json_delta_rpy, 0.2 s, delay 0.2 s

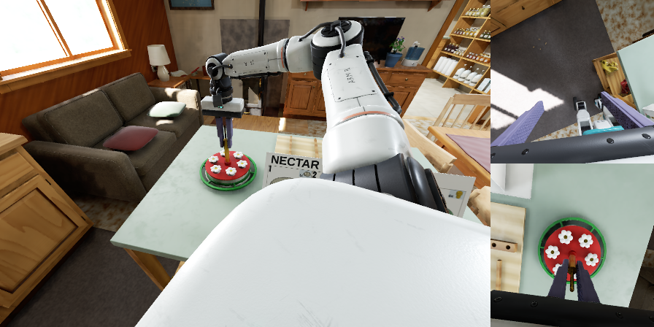R 442 -549 140, 0 -1 -100, 95 30 0, 17. L 464 177 409, 0 0 -100, 0 -100 0, 128. Base. Head -62 40. Camera 110 -75 525, 36 -68 -64, -88 -47 0

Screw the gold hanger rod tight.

{"right": {"position": {"x": 0.3, "y": 0.1, "z": -1.2}, "rotation": {"roll": 0.0, "pitch": 0.0, "yaw": -23.5}, "grip": 0.00}}
